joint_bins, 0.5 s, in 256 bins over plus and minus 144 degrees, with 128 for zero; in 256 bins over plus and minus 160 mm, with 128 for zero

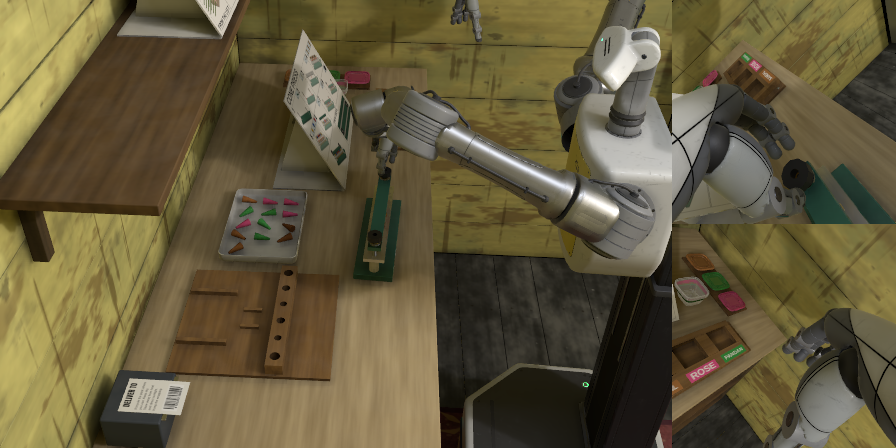R joints 72 134 -57 111 -93 86 -115, 347 -610 332, 0 0 -100, 42 -91 0, 104, tips 9 -10 133, 25 112 135, 7 113 135, -11 113 131. L joints 114 20 -98 91 133 -31 -27, 526 -224 140, 0 0 -100, 18 98 0, 40, tips 14 -22 134, 26 -79 135, 7 -79 135, -11 -44 71. Torso joints 640. Base. Camera 447 1370 1189, 10 -78 -61, -99 -12 0

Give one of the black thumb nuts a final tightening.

128 128 128 128 128 128 128 255 128 128 128 128 128 128 128 128 128 128 128 128 127 127 128 128 127 129 128 71 128 126 128 128 133 128 128 134 128 128 128 128 128 128 128 128
